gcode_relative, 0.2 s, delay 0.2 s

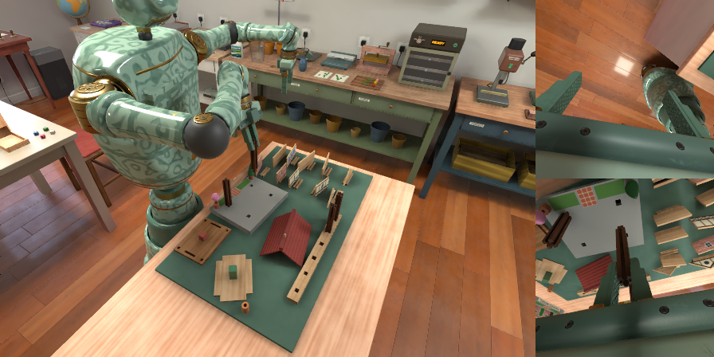R 380 -36 207, 30 -11 -95, 34 94 0, 16. L 378 482 193, 0 0 -100, 0 -100 0, 110. Base. Camera 619 -767 710, -19 74 -64, 97 26 1

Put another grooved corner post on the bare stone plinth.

T1 G91 G1 X-2.1 Y0.7 Z-24.3 A-0.1 B-0.1 C-0.2 S0.0
